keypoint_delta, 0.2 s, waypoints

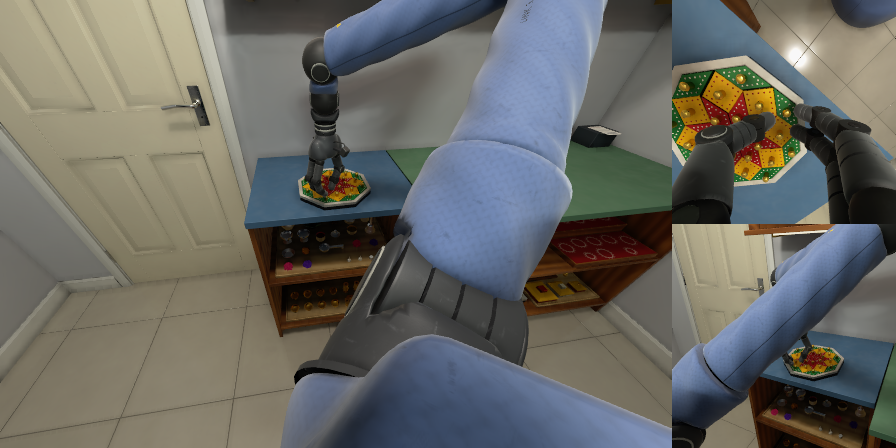R -31 421 706, -1 100 0, -72 0 -70, 21, tips 0 -23 177, 15 22 179, -15 19 178. Base. Head -64 39. Camera 1271, 0 63 77, 100 0 0

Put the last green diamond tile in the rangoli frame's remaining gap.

R535496489529499526473499472t500481499i500518499m500521500 B500500500 E505500
